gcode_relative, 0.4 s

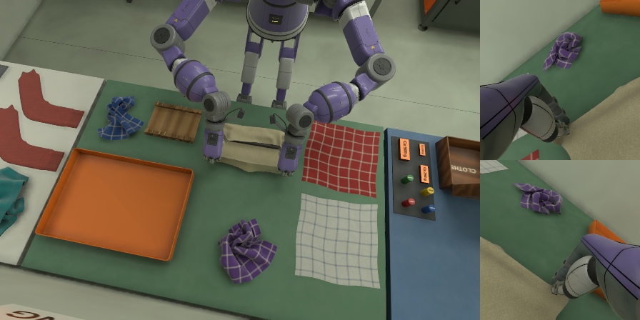R 628 -117 56, 0 0 -100, 100 0 0, 0, tips 14 39 125, 21 48 125, 4 49 125, -13 47 122. L 629 116 56, 1 0 -100, -100 0 -1, 0, tips 16 -37 125, 22 -49 125, 4 -47 126, -12 -47 122. Base. Camera 992 16 971, -37 -5 -93, -18 98 2

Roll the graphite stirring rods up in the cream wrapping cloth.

T1 G91 G1 X-36.4 Y0.4 Z21.9
T2 G91 G1 X-36.1 Y-0.2 Z23.1
